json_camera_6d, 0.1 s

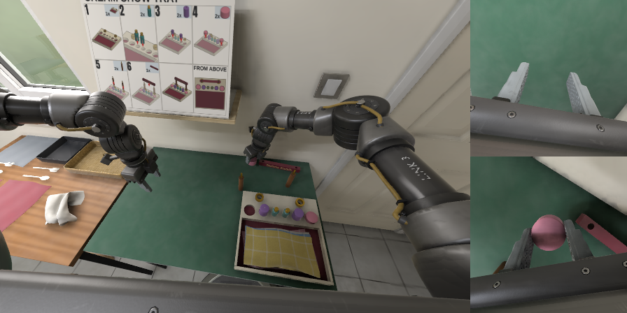R 84 13 774, -13 48 86, 83 -42 37, 44. L -303 91 575, 0 66 75, 15 -74 65, 55. Base. Head 3 49. Camera 1444, 0 -66 -75
{"right": {"position": [0.084, 0.013, 0.774], "rotation": [-0.543, -0.765, 0.345, 0.829, -0.423, 0.366], "gripper": 0.044}, "left": {"position": [-0.303, 0.091, 0.575], "rotation": [-0.988, -0.115, 0.099, 0.152, -0.741, 0.654], "gripper": 0.055}, "base": [0.000, 0.000, 0.000], "head": [0.050, 0.849]}

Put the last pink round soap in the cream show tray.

{"right": {"position": [0.093, 0.025, 0.751], "rotation": [-0.591, -0.739, 0.322, 0.793, -0.460, 0.399], "gripper": 0.034}, "left": {"position": [-0.302, 0.091, 0.575], "rotation": [-0.988, -0.115, 0.099, 0.152, -0.741, 0.654], "gripper": 0.055}, "base": [0.000, 0.000, 0.000], "head": [0.051, 0.848]}
